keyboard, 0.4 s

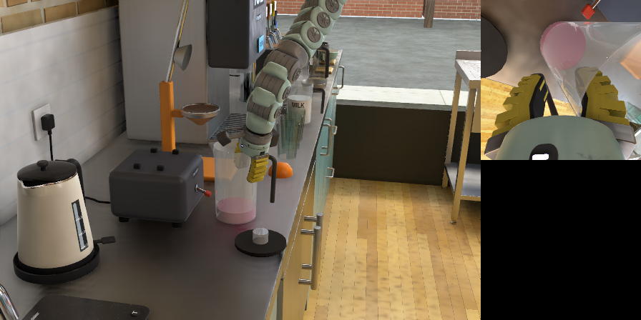R 21 519 1330, -18 94 29, -51 -34 79, 36. Camera 663, 0 35 94, 100 0 0

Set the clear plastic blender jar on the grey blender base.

> x36
